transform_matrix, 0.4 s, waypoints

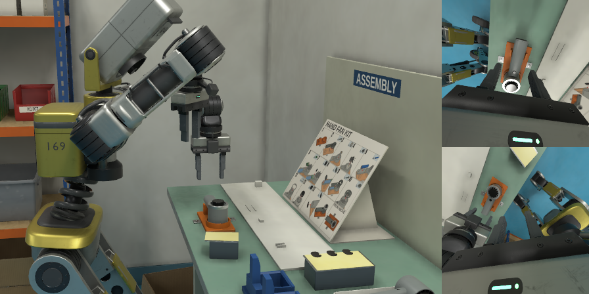R 260 35 287, 0 1 -100, -59 -81 -1, 40. L 321 176 136, 0 1 -100, 99 14 0, 58. Base. Camera 238 -1469 604, 7 97 -23, 100 -7 1
right matrix: 0.808 -0.589 -0.002 0.260 -0.589 -0.808 0.011 0.035 -0.008 -0.008 -1.000 0.287; gripper: 0.040
left matrix: -0.137 0.991 0.000 0.321 0.991 0.137 0.006 0.176 0.006 0.001 -1.000 0.136; gripper: 0.058
base: 0.000 0.000 0.000

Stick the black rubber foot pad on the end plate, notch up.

done
